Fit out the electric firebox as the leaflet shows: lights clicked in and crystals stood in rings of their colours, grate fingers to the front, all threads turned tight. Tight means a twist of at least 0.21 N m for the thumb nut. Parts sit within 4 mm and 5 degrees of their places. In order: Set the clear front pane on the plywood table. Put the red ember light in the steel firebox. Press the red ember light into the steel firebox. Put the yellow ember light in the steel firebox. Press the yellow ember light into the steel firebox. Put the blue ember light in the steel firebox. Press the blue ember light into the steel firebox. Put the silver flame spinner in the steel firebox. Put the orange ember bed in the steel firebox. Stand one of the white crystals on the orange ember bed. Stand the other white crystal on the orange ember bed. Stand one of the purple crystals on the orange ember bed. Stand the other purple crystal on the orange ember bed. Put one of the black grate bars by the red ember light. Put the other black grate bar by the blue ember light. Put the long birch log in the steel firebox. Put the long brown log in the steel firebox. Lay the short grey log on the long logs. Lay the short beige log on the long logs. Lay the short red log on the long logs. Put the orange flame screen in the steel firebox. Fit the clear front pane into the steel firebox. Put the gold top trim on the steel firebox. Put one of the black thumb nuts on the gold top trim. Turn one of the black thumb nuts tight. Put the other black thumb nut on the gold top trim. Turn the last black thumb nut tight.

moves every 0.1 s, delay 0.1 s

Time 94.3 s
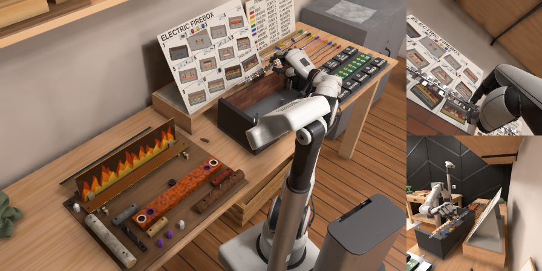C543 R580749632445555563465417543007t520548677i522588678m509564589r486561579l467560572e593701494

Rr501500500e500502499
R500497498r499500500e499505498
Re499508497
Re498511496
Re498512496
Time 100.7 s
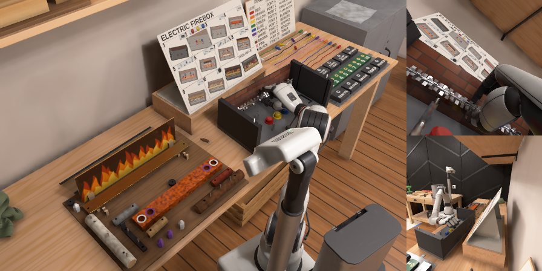C543 R568783616444555562466417543007t519548676i522588678m509564589r486561579l468560572e589714488

R499503498
R499502498
R500502499
hold
hold
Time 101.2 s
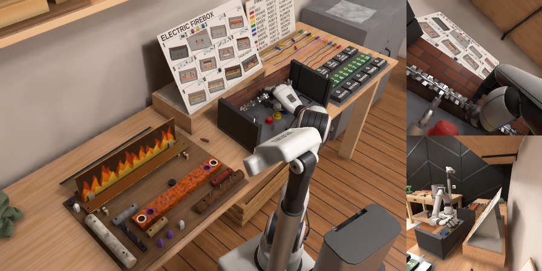C543 R568785616444555562466416543006t519548676i522588678m509564589r486561579l468560572e589715489

hold
Rt501507498i501494498
Rt500499500i500499500
Ri500501500
Rt500498500i500501500
Rt500498500i500502500
Rt500497500i500502500
R499499499t501492500i500507500m500498504r500498505l501497503
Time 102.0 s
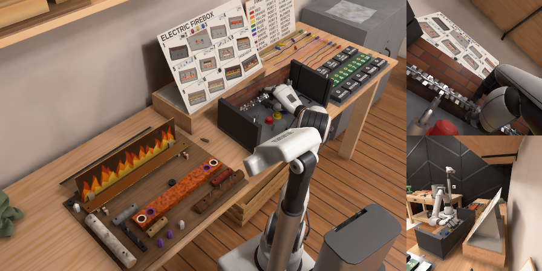C543 R569785616444555562466417543010t519546676i522591678m509564589r486561579l468560572e589715489

Ri500505500m500496506l500498503
Rt502494500i500503500m500499510r500497510l501499506
Ri499502500m500500506r500499506l501499504
R501496497t501499500m500500504r500500505l502497505
R505492493i498502500m500500503r500500503l501498505
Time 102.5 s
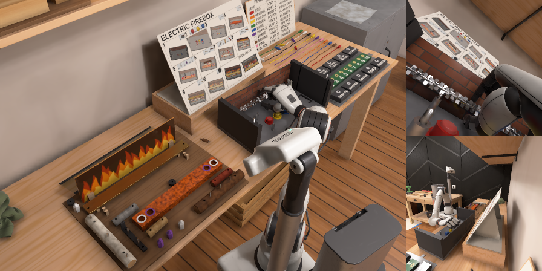C543 R569785616444555562466417543019t521538676i522594678m509561599r486558588l469557578e589715489

R507485491i499501500m500500503r500500503l501499505
R506477492m500500503r500500503l500500503
R503470494i500499500m499500503r500499502l500500502
R501468497m499500503
R500475499m499501503r500499501
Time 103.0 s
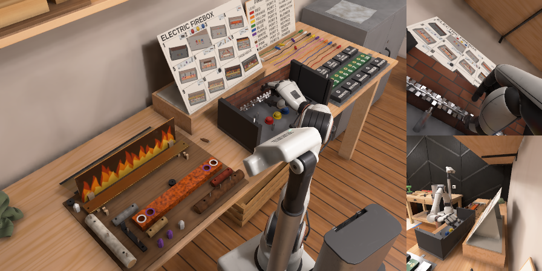C543 R571776613444555562466416543020t521537676i521597678m509560602r486558593l469555584e589710484

R499489499i500499500
hold
Rm500501501
R500499499
Rt500499501i500501501m500501502
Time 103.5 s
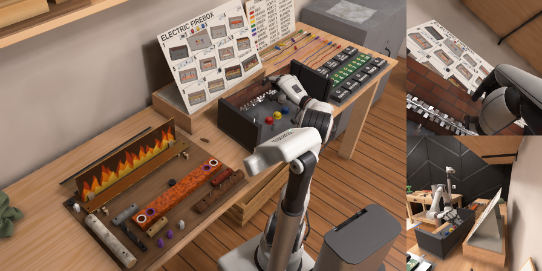C543 R571769613444555562466417543020t521537676i521597678m509561605r486557594l469555585e588708481

Rt500488503i500515503m499502513
Rt500469503i503531503m498519548
Rt501458500i508542499m497561567
Rt501461496i511534496m499580555
Rt500476495i509521495m502557524
Rt500489497i505508498m503530502
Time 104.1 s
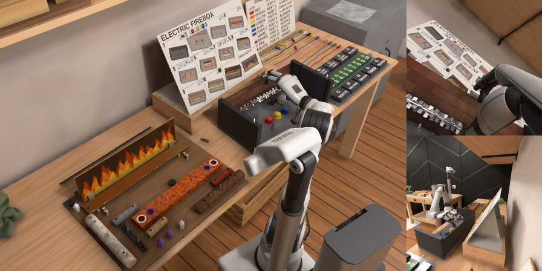C543 R571769613444555562466417543111t522495678i529640679m506615675r486557594l469555585e588708481

Rm502513499
hold
hold
hold
R499489499t500505501i500495501m500494500
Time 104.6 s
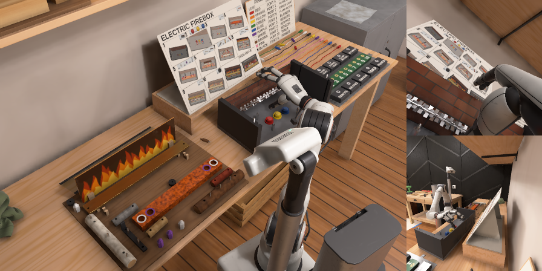C543 R571769613444555562466417543136t521484675i534648677m509648678r486557594l469555585e588708481

R499481499t500511502i500489501m500488500
R500484498t500513501i500488500m500488500
Rt500513500i500489500m500488500
Rt500510500i500489500m500488500
Rt500511500i500488500m500488500
